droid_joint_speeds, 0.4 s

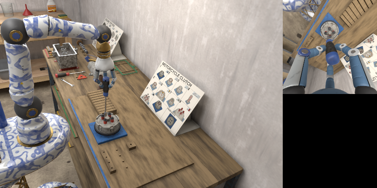R joints -3 -3 -13 106 0 75 -13, 408 -60 324, 4 0 -100, 100 6 4, 28, tips 0 -20 146, 21 12 150, -19 12 149. Torso joints 534. Base. Camera -36 -923 919, 51 66 -56, 82 -57 7

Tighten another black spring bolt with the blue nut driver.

[-0.04, 0.02, -0.04, -0.01, 0.04, 0.05, -1.73, 0.91, 0.000, 0.000, 0.000, 0.000, 0.000, 0.000, 0.000, 0.000, 0.000, 0.000, 0.000, 0.000, 0.000]
